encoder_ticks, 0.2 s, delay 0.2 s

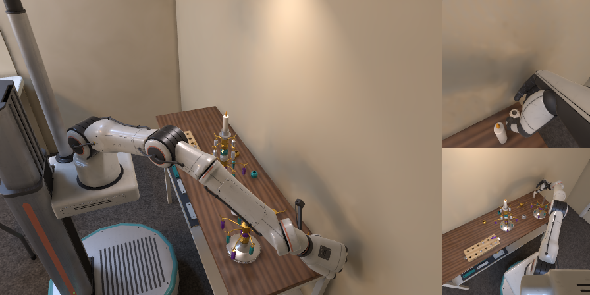R joints 50 68 50 46 43 -45, 736 -531 65, 39 40 -83, 72 -70 0, 30, tips 21 31 176, 22 103 178, 9 62 105, -14 57 94, -30 55 85. Torso joints 506. Base. Camera 170 -952 945, 30 74 -60, 93 -36 3
2615,2825,2615,2575,2534,1536,30,21,31,176,22,103,178,9,62,105,-14,57,94,-30,55,85,506,0,0,2048

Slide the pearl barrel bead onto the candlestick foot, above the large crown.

2615,2857,2599,2597,2525,1515,30,21,31,176,22,102,178,9,62,105,-14,57,94,-30,55,84,506,0,0,2048
